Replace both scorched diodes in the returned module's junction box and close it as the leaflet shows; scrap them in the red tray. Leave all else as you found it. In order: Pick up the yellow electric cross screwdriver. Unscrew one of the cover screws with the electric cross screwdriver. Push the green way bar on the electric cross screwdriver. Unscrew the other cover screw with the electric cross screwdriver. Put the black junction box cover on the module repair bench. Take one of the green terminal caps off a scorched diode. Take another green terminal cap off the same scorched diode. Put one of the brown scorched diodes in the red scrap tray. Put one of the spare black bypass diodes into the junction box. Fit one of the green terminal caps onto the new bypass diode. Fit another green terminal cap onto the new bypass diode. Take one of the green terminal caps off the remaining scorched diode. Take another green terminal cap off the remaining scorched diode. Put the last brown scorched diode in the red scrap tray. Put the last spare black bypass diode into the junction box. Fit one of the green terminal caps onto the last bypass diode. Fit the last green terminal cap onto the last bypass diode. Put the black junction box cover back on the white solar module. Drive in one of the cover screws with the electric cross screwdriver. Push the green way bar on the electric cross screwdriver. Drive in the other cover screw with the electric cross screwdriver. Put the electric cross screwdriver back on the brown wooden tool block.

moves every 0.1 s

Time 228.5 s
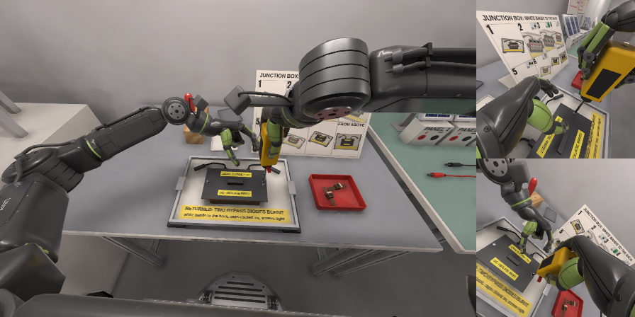C548 R516569326499600501489499599036t516521624i521571626m504572625r487566622l472567609e597524296 L504591338550571450429500430066t515494625i524413626m507413625r490460566l479461560e399571306 E504548

R501508499499504499500
R501508499499504499500
R501508498499504500500
R501508498499504500500
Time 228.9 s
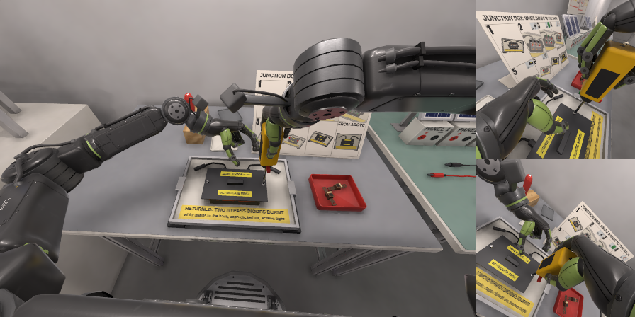C548 R516569326499600501495499600036t516521624i521571626m504571625r487566622l472567609e595524296 L504591338550571450429500430066t515494625i524413626m507413625r490460566l479461560e399571306 E504548

hold
R501508498499502499500
hold
Rm500489497r501496499
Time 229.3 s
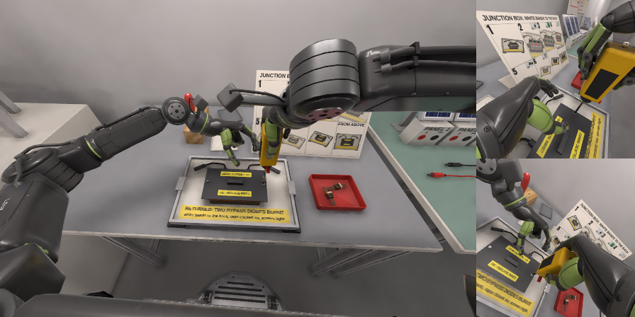C548 R516569326500600500498500600036t516521624i521571626m504572625r487566622l472567609e594523297 L504591338550571450429500430066t515494625i524413626m507413625r490460566l479461560e399571306 E504548

hold
hold
hold
hold
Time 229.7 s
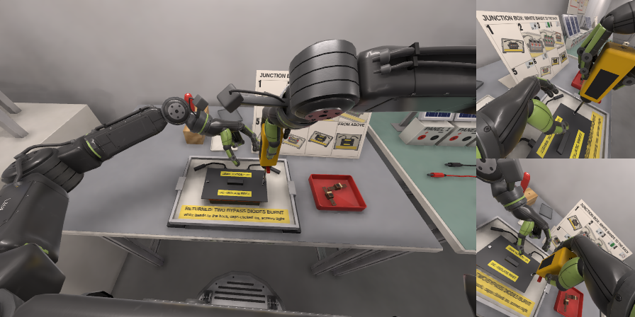C548 R516569326500600500497500600036t515521624i521571626m503572625r487567622l472567609e594523297 L504591338550571450429500430066t515494625i524413626m507413625r490460566l479461560e399571306 E504548

R501508498
Rt505534488
Rt511534489i499483495m500485495
Rt518534489i499485496m499484495
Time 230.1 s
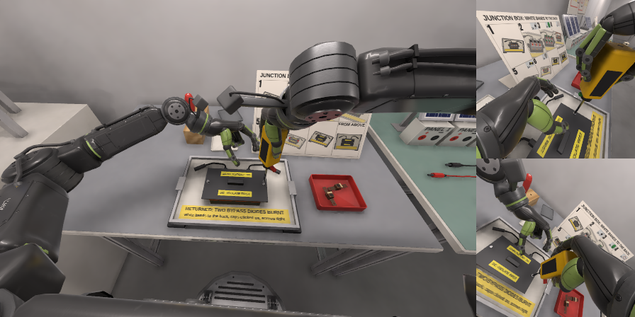C548 R516570326500600501496499600035t501521622i523567625m506575625r487568622l472567609e594524297 L504591338550571450429500430066t515494625i524413626m507413625r490460566l479461560e399571306 E504548

R504507498499502500500t524535489i498488497m498483495
Rt525535489r500494498
Rt526536488
R503507498t528536488
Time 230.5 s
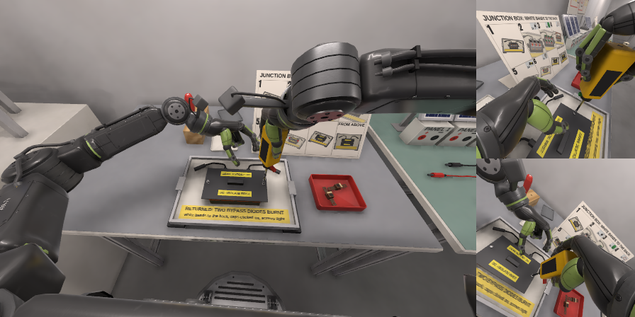C548 R516570326500600501495499600035t502521623i522567625m506575625r487567622l472567609e595524297 L504591338550571450429500430066t515494625i524413626m507413625r490460566l479461560e399571306 E504548

hold
hold
hold
R502505497499498500500
R502503497499493500500e507503497
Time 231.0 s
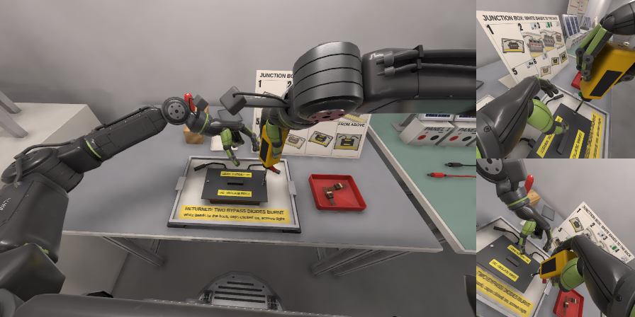C548 R516570326500600501491499600035t504521623i522568625m505575625r487566621l472567609e596524296 L504591338550571450429500430066t515494625i524413626m507413625r490460566l479461560e399571306 E504548

R502501498499491500500i498486496r501496499
R502499498499490499500
R501497498500490499500
R500496498500490500500t521536487i498483495m498484495r500498500
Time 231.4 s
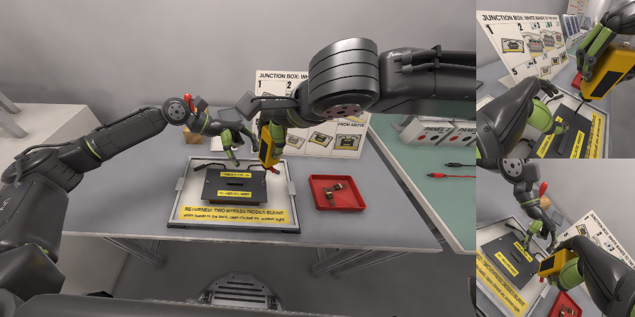C548 R517570326500600500473500596036t512521624i522570626m504574625r487564621l472567609e600527294 L504592338550571450429500430066t515494625i524413626m507413625r490460566l479461560e399571305 E504548

R500495497500490501500
R500494498501490501500
R499493498501492500500i498480495m500486496r500503501
R499493498501494500500
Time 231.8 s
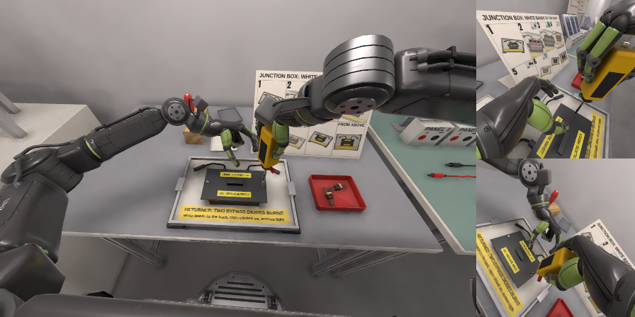C548 R517569325500600500457500590036t518521624i521572626m502573626r487562621l472567609e603530292 L504592338550571450429500430066t515494625i524413626m507413625r490460566l479461560e398571305 E504548

R498493498500495500500
R499492498500495500500t512534487i499478493
R499492498500495500500
R499492498501495500500t509533487
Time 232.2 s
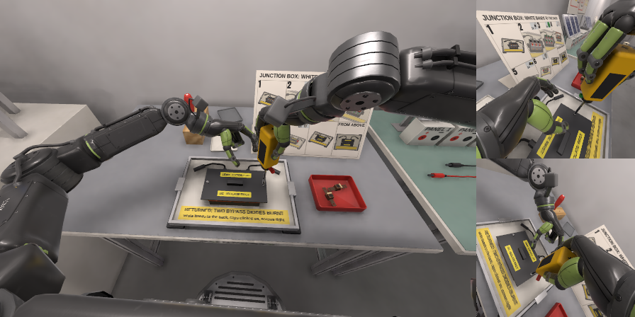C548 R517569325500600499448501586036t522522624i520573626m502572626r487563622l472567609e604531291 L504592338550571450429500430066t515494625i524413626m507413625r490460566l479461560e399571305 E504548

R499492498501496501500
R499492498500497501500t506533488m501488496r500502500
R499492499500501500500t496532489i500478494m502489497r501500500
R499492499500504500500e497493500
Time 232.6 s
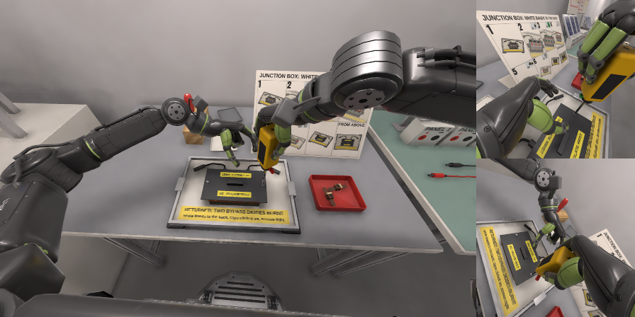C548 R517569325500600500444500583035t522522624i520573626m502572626r487564622l472567609e605532291 L504592338550571450429500430066t515494625i524413626m507413625r490460566l479461560e398571305 E504548

Rt497533488r501497499e498493499
hold
hold
hold
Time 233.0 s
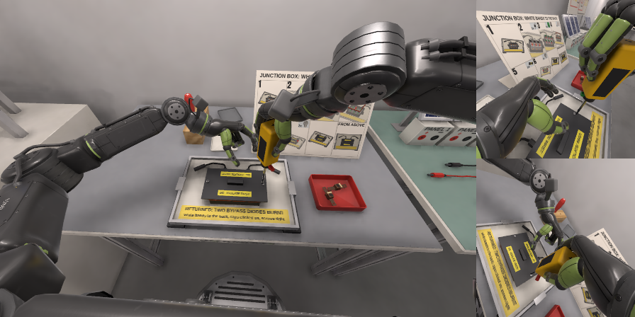C548 R517567325500600500446500584035t520522624i520573626m503572626r487564622l472567609e605530291 L504591338550571450429500430066t515494625i524413626m507413625r490460566l479461560e399571306 E504548

hold
hold
R500499497
Rt500533488m501489496
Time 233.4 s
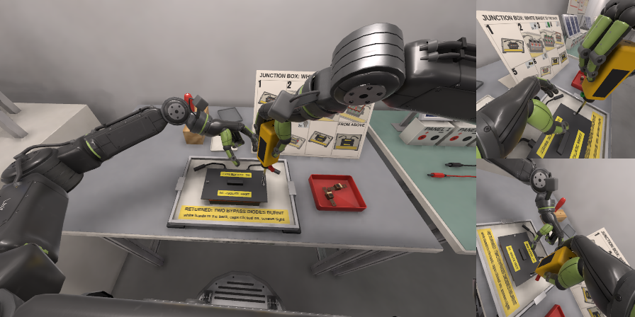C548 R517568325500600500446500584035t520522624i520573626m503572626r487564622l472567609e605530291 L504592338550571450429500430066t515494625i524413626m507413625r490460566l479461560e399571306 E504548

hold
hold
R494491500500501500500 L489499499
R486485500500503500500 L476499500
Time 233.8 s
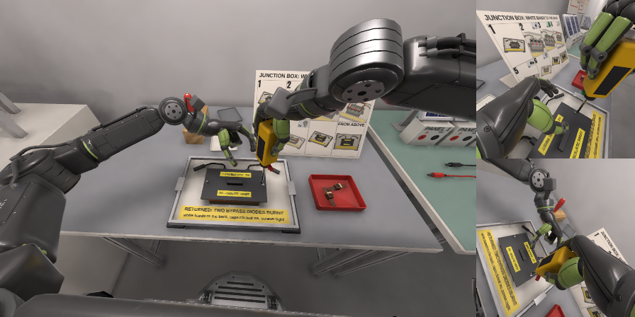C548 R515566325500600500448500585035t521522624i520573626m504572626r487564621l472567609e603530291 L501592338550571450429500430066t515494625i524413626m507413625r490460566l479461560e397571305 E504548

R467487500500506500500 L461498501
R450494501500509500500 L450499501
R439498503501511499500e437478527 L443499501e472495474
R438498503501512499500t501533488e433479522 L442499502e474493474
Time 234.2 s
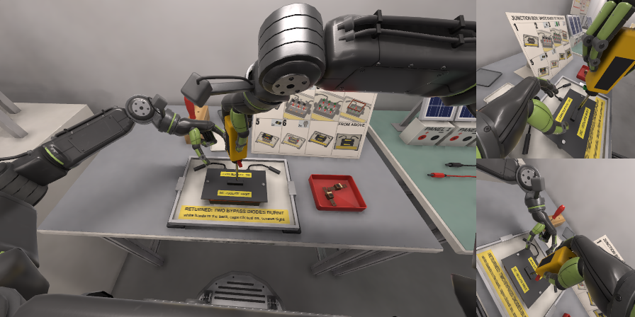C548 R494564327500600500460500592035t521522624i520573626m504572626r487564621l472567609e585522301 L480591339550571450429500430066t515494625i524413626m507413625r490460566l479461560e387570295 E504548

R444498502501511500500e437485515 L447498501
R453499501500509501500e446490509 L456498500
R470500500500506501500 L471498500
R484501500501504501500 L483498500
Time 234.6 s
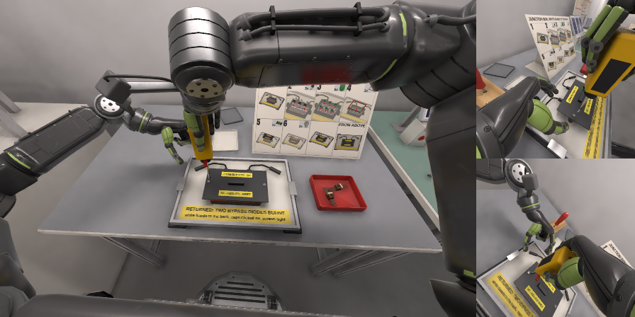C548 R477565328500600500471500596035t522522624i520573626m504572626r487564621l472567609e563517306 L463591340550570450429501430066t515494625i524413626m507413625r490460566l479461560e380568286 E504548

R495501500 L493499499
hold
hold
hold
hold
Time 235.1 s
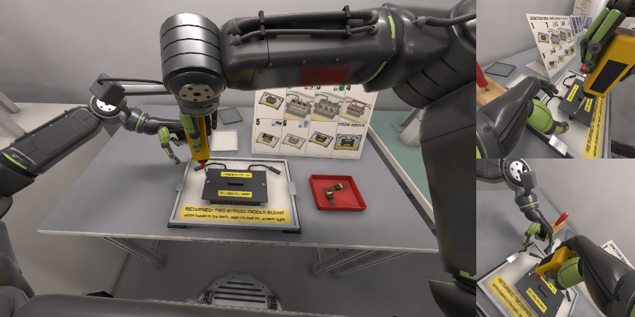C548 R475565328500600500472500596035t522522624i520573626m504572626r487564621l472567609e560517306 L462591340550570450429500430066t515494625i524413626m507413625r490460566l479461560e379568286 E504548

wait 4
R502497499 L502499499
hold
R502497499 L502498499
hold
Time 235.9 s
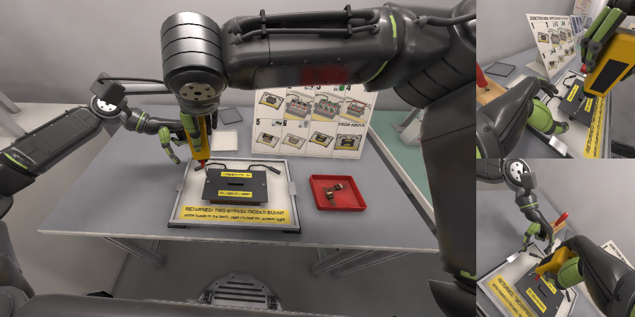C548 R475565328500600500472500596035t522522624i520573626m504572626r487564621l472567609e560517306 L462591340550570450429500430066t515494625i524413626m507413625r490460566l479461560e379568286 E504548

hold
hold
R501501499
R501504499
R501505499
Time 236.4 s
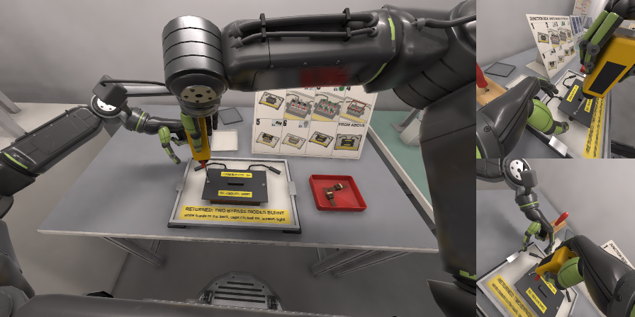C548 R475566328500600500472500596035t522522624i520573626m504572626r487564621l472567609e560518306 L462591340550571450429500430066t515494625i524413626m507413625r490460566l479461560e379568286 E504548

R501503499
R501502499
R501502499t501533488r500498500
hold
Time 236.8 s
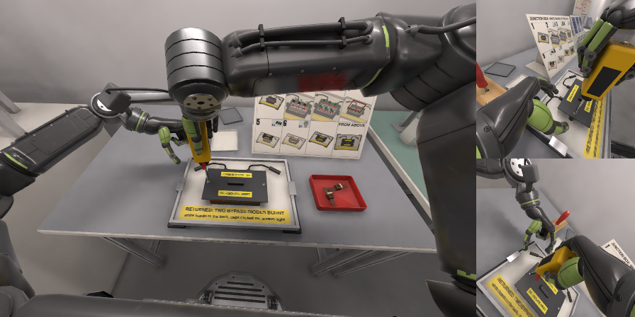C548 R475568328500600500472500596035t522522624i520573626m504572626r487564621l472567609e560519307 L462591340550571450429500430066t515494625i524413626m507413625r490460566l479461560e379568286 E504548

hold
Rm500490496r500501500
hold
hold
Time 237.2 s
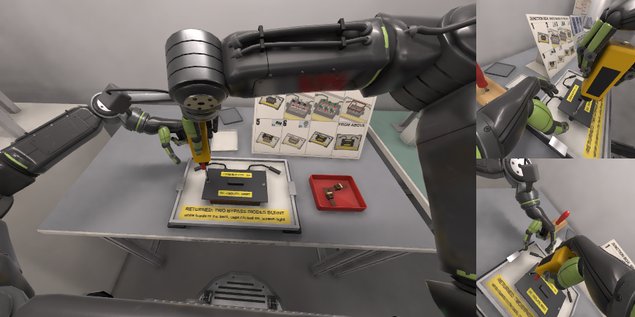C548 R475568328500600500472500596035t523522624i520573626m503571625r487564622l472567609e560519307 L462591340550571450429500430066t515494625i524413626m507413625r490460566l479461560e379568286 E504548

R501503498r501499500
R501507498
R501507498499501499500
R501507499499503499500
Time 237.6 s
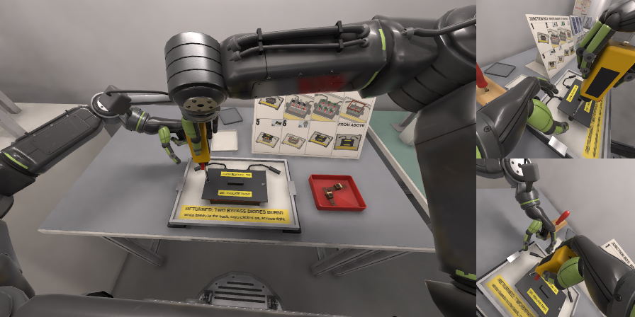C548 R475569329500600501473499596034t524523624i520573626m503571625r488563621l472567609e560519307 L462591340550571450429501430066t515494625i524413626m507413625r490460566l479461560e379568286 E504548

R501508499499504499500
R502508499499504499500t498532489
R503507498499504499500
R503507498499504500500
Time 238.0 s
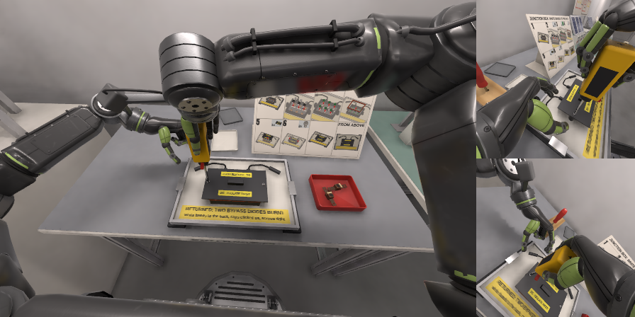C548 R475569329499600500479499598034t524523624i520573626m503571625r488563622l472567609e558519307 L462591340550571450429500430066t515494625i524413626m507413625r490460566l479461560e379568286 E504548

R502508498500504500500 L501499499
R502508498500504499500
R502508497499504499500
R501508498499504499500
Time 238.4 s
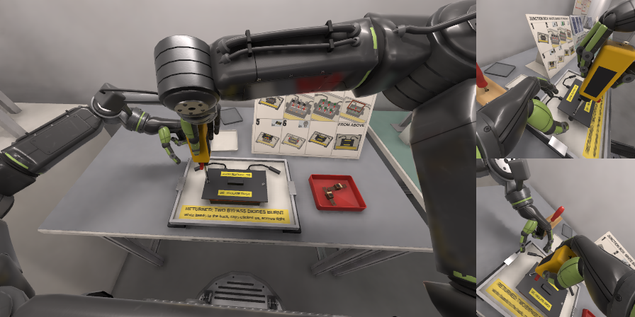C548 R475569329499600501484499599034t524523624i520573626m503571625r488563621l472567609e557518307 L462591340550571450429500430066t515494625i524413626m507413625r490460566l479461560e379568286 E504548

R501507498499503499500t497532489
R502507498499503499500
R502507498499504499500
R502507498499504499500
